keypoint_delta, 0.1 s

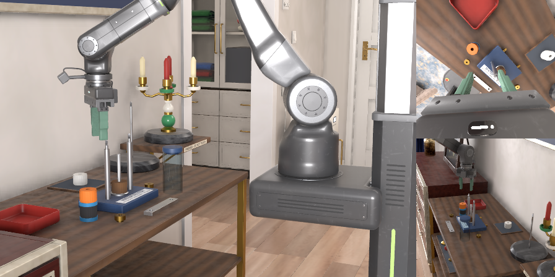R -276 267 1551, -1 100 0, -44 0 90, 57. Base. Camera 476, 0 18 98, 100 0 0

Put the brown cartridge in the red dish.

R517500548502499501502499501 B500500500
